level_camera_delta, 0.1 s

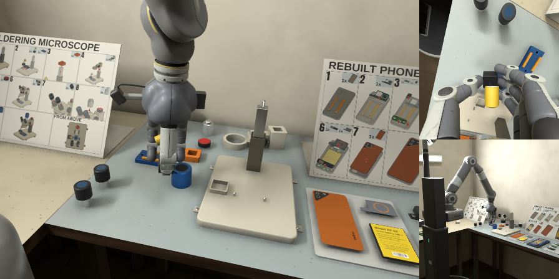R -72 316 496, -7 100 6, -15 -7 99, 27, tips 0 -24 175, 30 19 176, 0 27 178, -30 19 176. Base. Camera 407, 3 47 88, 100 -5 0

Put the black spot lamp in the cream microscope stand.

R512500498497540501486t500505498i500500500m500490497r500500500 B500500500
